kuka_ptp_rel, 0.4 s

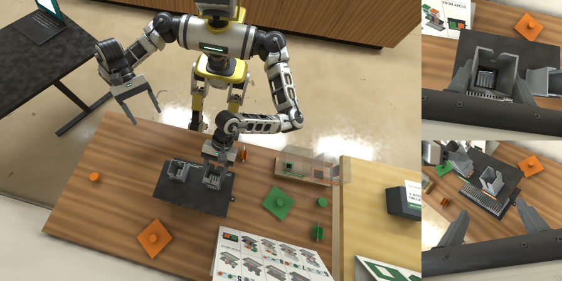R joints 65 39 -24 117 77 -99 14, 461 -144 378, 50 50 -71, 71 -70 0, 78. L joints 69 28 -54 100 42 -94 50, 575 120 264, 63 -5 -78, -6 -100 1, 56. Torso joints 368. Base. Camera 719 152 933, -37 -10 -92, -26 97 -1

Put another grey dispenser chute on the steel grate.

L: PTP_REL {A1 -0.01, A2 -0.53, A3 -0.46, A4 -1.12, A5 -1.62, A6 -0.56, A7 1.75}
L: GRIP(43.5)
